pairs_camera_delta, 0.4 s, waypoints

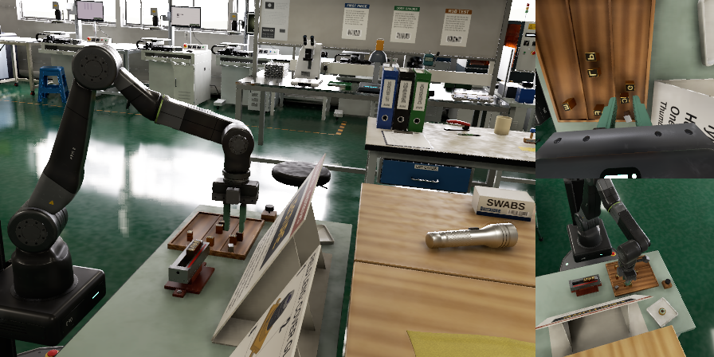R -85 121 1271, -6 94 32, 99 9 -10, 26. Camera 577, 6 -95 -32

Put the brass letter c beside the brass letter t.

position x=-3 y=+20 z=+6 rotation rx=-0.7 ry=+0.0 rz=-0.1
